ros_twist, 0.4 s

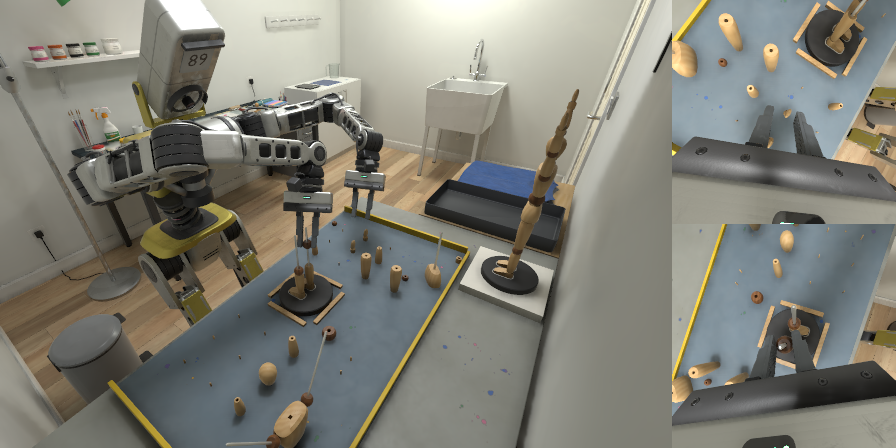R 441 15 176, 24 -44 -87, -87 -50 1, 22. L 453 242 142, 17 -47 -87, -94 -34 0, 29. Base. Camera 867 -454 643, -49 68 -55, 82 58 -2

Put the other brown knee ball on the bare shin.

right_twist: {linear: {x: 0.000, y: -0.001, z: -0.126}, angular: {x: 0.00, y: 0.00, z: 0.00}}
right_gripper: {position: 0.020}
left_twist: {linear: {x: 0.000, y: 0.000, z: 0.000}, angular: {x: 0.00, y: 0.00, z: 0.00}}
left_gripper: {position: 0.029}
cmd_vel: {linear: {x: 0.000, y: 0.000}, angular: {z: 0.000}}
